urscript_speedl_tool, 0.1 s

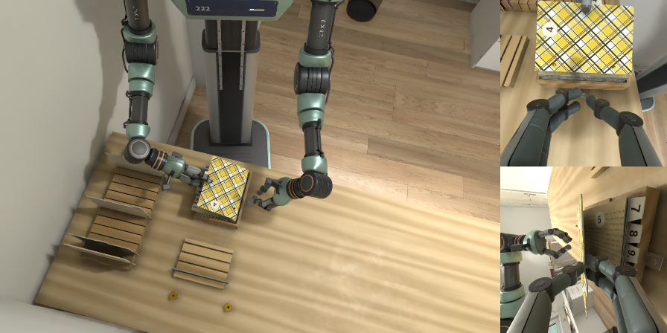R -81 1135 479, 87 45 -20, -44 89 9, 0, tips 0 -6 144, 12 6 146, -12 6 146. L 89 1158 439, -60 79 15, 24 0 97, 7, tips 0 12 145, 12 -11 147, -12 -12 147. Base. Camera 1245, 4 90 42, 100 -5 0

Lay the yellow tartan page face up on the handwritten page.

speedl(in_tool([0.006, 0.020, 0.005, -0.21, -0.01, 0.02]), a=5) # right
rq_move(255) # right
set_thumb([0.000, 0.000, 0.000]) # right
set_index([0.000, 0.000, 0.000]) # right
set_middle([0.000, 0.000, 0.000]) # right
speedl(in_tool([0.000, 0.000, 0.000, 0.00, 0.00, 0.00]), a=5) # left
rq_move(242) # left
set_thumb([0.000, 0.000, 0.000]) # left
set_index([0.000, 0.000, 0.000]) # left
set_middle([0.000, 0.000, 0.000]) # left
set_base([0.000, 0.000, 0.00])
